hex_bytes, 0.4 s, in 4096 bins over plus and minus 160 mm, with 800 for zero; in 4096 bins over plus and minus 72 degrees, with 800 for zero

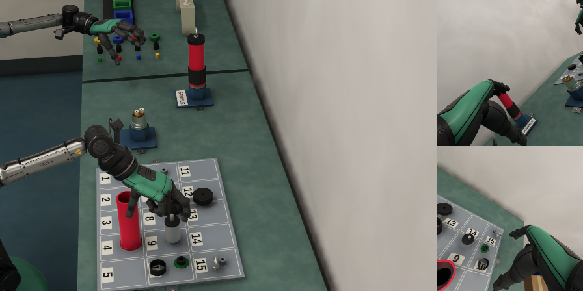R -135 1011 1187, 0 100 0, 100 0 -3, 96, tips 16 -12 123, 23 103 125, 6 106 125, -10 40 66, -21 39 60. L -278 1030 1956, 64 70 -32, -63 71 31, 96, tips 15 12 123, 21 -106 124, 4 -106 125, -12 -107 122, -28 -104 102. Base. Camera 1184, 0 58 82, 100 0 0

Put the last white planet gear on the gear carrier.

95F6DF6FC8008008004A37F48ED8077F974180C7FD6F3803800800800800800800800800800800800800000800800800800800800800800800800800800800800800800800800
